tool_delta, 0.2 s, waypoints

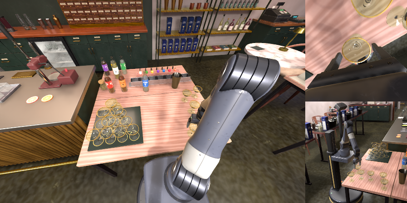R 302 670 362, 0 100 0, 98 0 -18, 95. Base. Head -7 48. Camera 777, 0 74 67, 100 0 0

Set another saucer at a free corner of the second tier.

R500500506500501500497 B500500500
